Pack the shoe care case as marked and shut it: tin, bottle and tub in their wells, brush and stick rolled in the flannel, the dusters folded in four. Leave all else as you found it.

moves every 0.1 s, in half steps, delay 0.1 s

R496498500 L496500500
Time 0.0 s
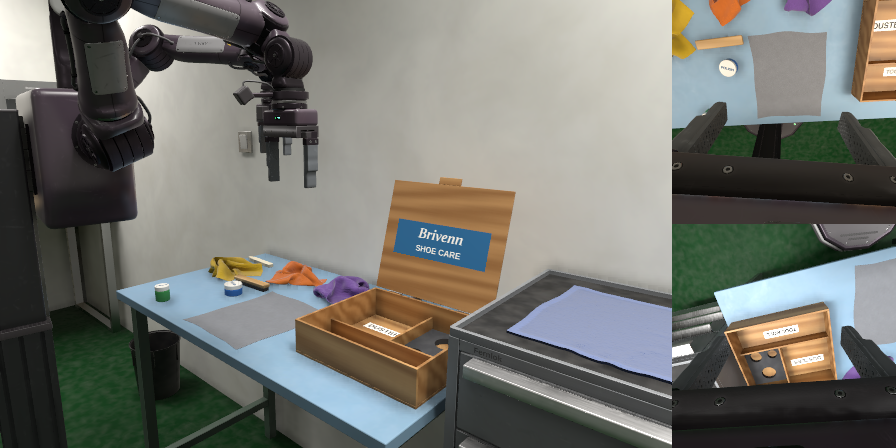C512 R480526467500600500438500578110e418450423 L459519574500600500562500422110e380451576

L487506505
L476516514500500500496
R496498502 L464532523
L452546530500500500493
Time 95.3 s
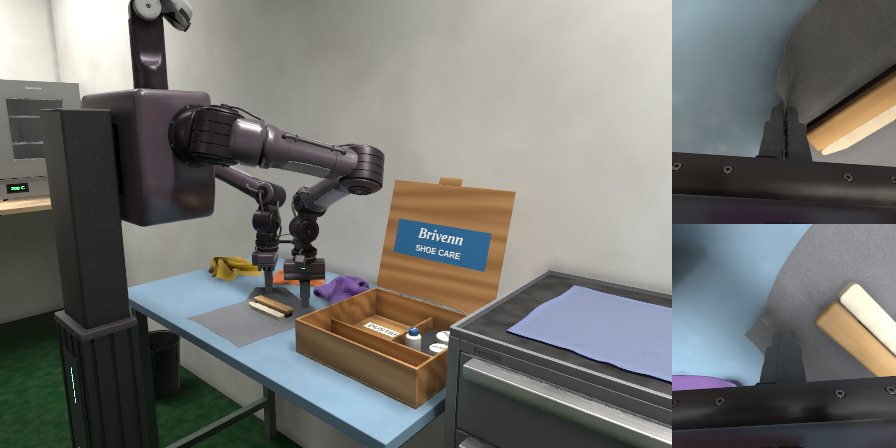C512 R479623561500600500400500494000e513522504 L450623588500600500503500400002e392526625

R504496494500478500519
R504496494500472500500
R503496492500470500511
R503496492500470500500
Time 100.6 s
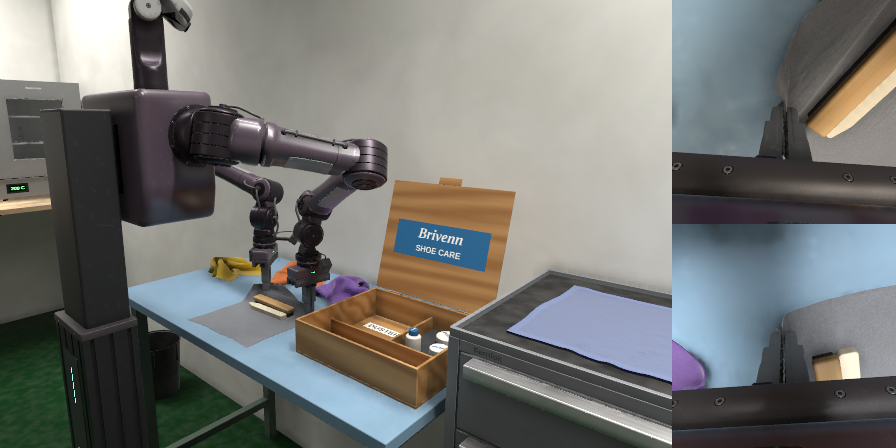C512 R481624557499600500423499437002e515519501 L448620588500600499483500402002e391524627

R491480484499492498500 L481492495503532501500
R490484480499492498500 L480494493502532499500e500482504
R487488479499492498500 L478494494501532502500e500484504
R487490477497494499500 L475494493501532502500
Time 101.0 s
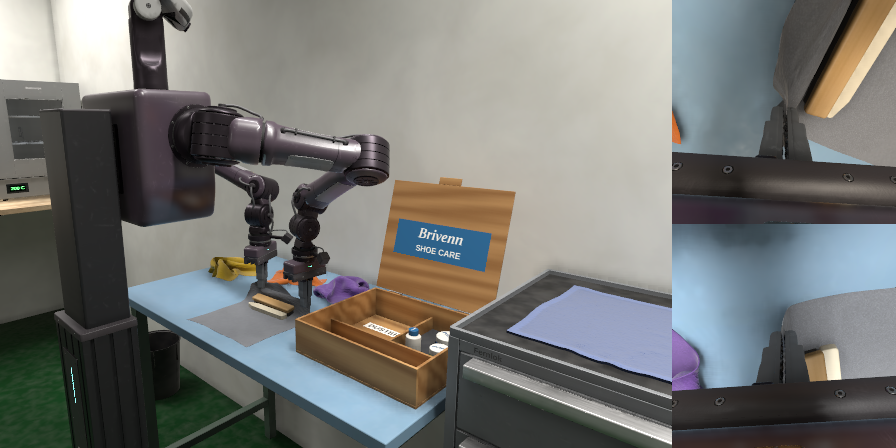C512 R478619554500600501427500432002e516517499 L444617586501600500456500410002e390520628

R486492476497494499500 L475496491501532502500
R487494477 L475498493503528501500
R489498479499496498500 L478500494503524501500
R493500483 L483500494502518504500
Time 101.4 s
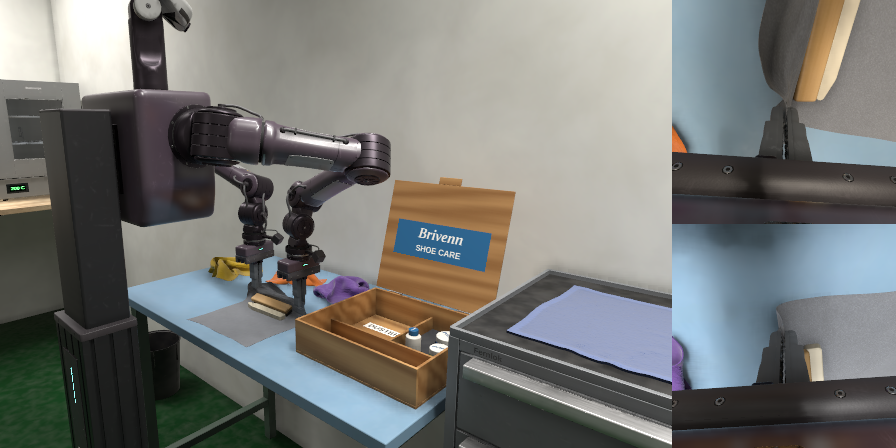C512 R475618550499600501430500429002e516517497 L441617584501600499437500422002e389519629

R497500486497498499500 L486500497502512504500
hold
L491502504503502501500
hold
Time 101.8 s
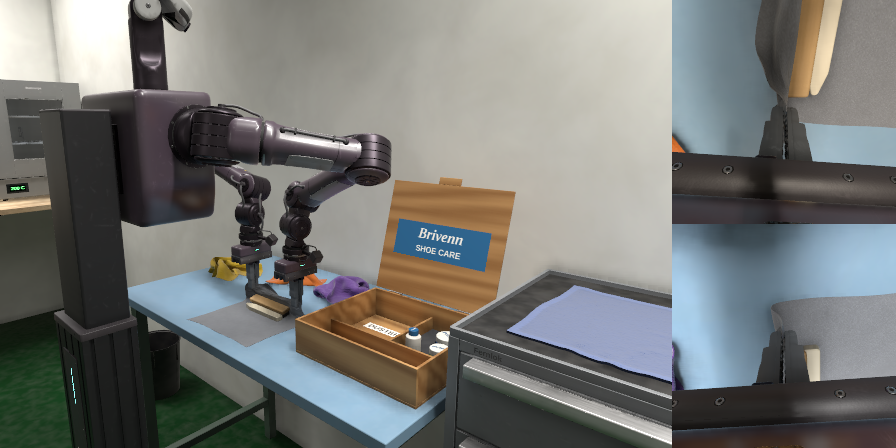C512 R474617549499600501431500428002e516517497 L439616582501600499431500427002e389519629

hold
hold
R501502491502500495500 L492502501506498500500
R498502490505500491500 L491502499509498496500
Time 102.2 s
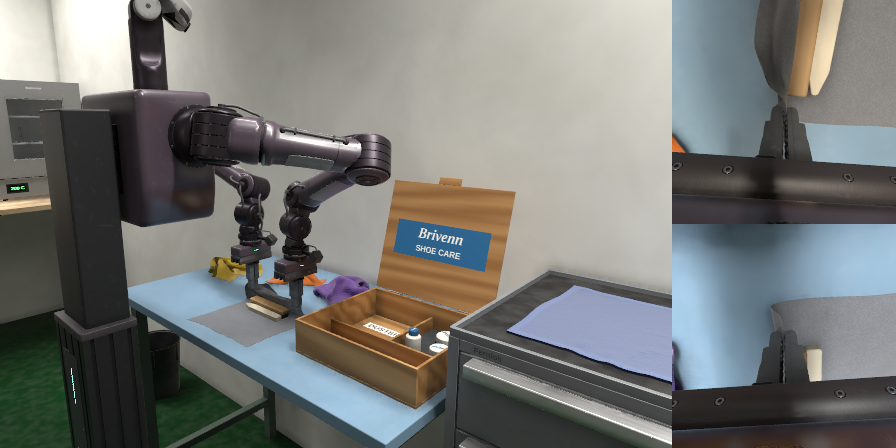C512 R473618549500600502431501427002e516517496 L439617582502600500431502428002e389519629

R496502491508500488500 L491504495512500493500
R494502491513500484500e499500503 L491506493517500489500
R492504490514500481500 L490506491520498485500
R492504490516500481500 L490506491520498485500
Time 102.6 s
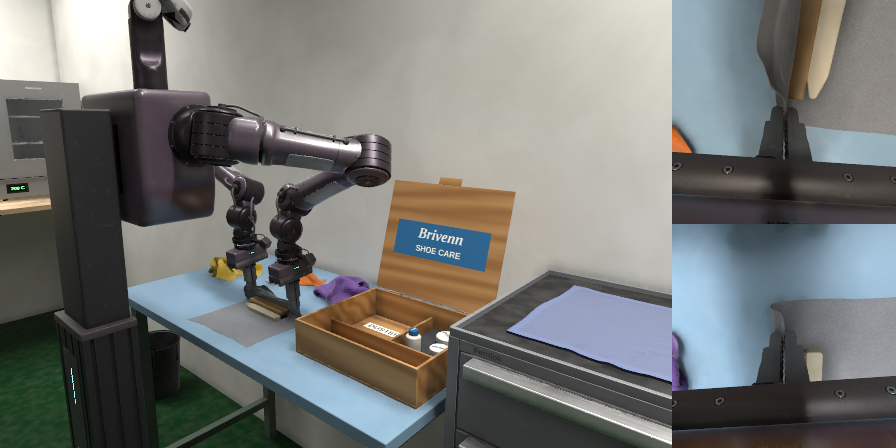C512 R472618548510599511432515428002e516517497 L438618581511599511432516428002e391520628

R491506489516500481500 L488506492520500485500
R489506489516500481500 L487506490520500485500
R489506489518500482500 L487508490519498484500
R488506487518500482500 L487508490519498484500e537518474
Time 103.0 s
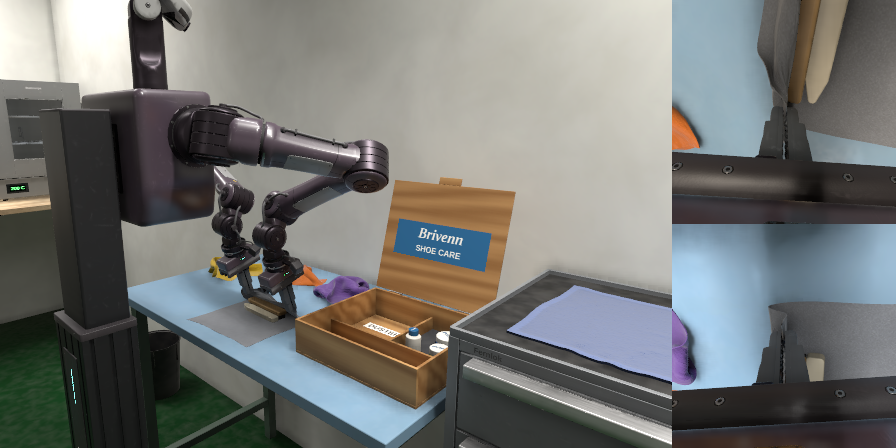C512 R470619546524594524435533431002e515522498 L436619579522594525435534432002e396524624

R490506487518500482500 L487506488519500484500e549510467
R490506487518500482500 L487506490519500484500e559506459
R490506487517500482500 L489508489517500484500e564506450
R490506487514500486500 L489508489514500488500e572496443
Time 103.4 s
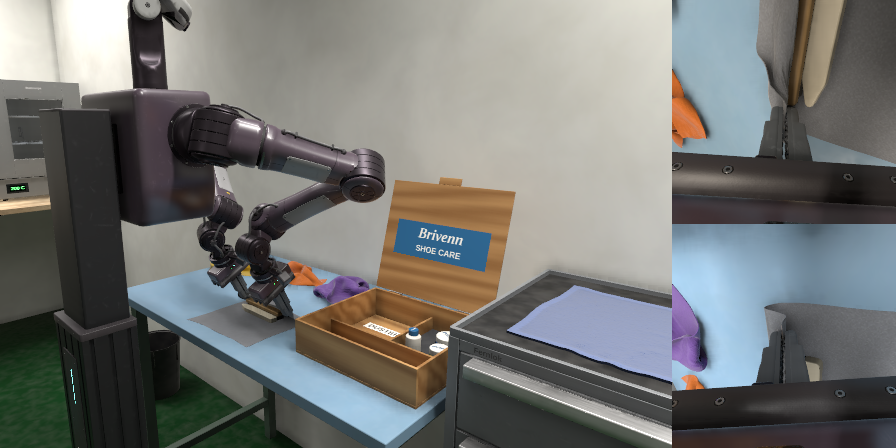C512 R468621543535586536441551437002e513527500 L434621576534586537440551438002e408526615

R493504492509500490500 L491504493510500492500e568480440
R493504494506500493500 L494502496509500494500e559476444
Le533484465
R497500499501500497500 L496500500502498499500
